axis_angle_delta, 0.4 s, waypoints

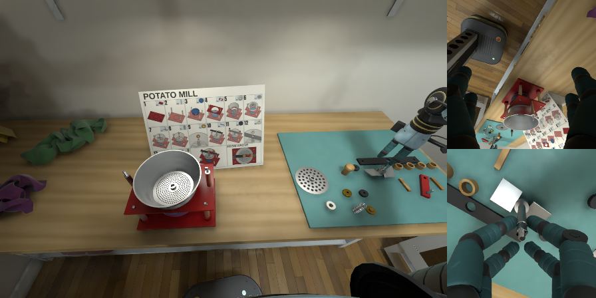R 404 -639 937, 0 -1 -100, -46 89 0, 9, tips 18 -12 132, 19 13 132, -19 11 131, -19 -11 131. L 248 472 1162, 8 -22 -97, 93 36 0, 112, tips 19 66 131, 19 -66 131, -19 -66 131, -19 66 131. Base. Camera 128 -13 1411, 64 -11 -76, -16 -99 0

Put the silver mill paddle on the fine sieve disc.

right position: 0.1 -0.1 0.0; rotation: 0.02 0.04 -1.00 3.0; gripper: 0.0; thumb: 0.0 0.6 -0.2; index: 0.0 -0.9 -0.3; middle: 0.0 -1.0 -0.3; ring: 0.0 1.0 -0.3
left position: 0.0 0.0 0.0; rotation: 0.66 -0.75 0.07 0.1
base: 0.0 0.1 0.0
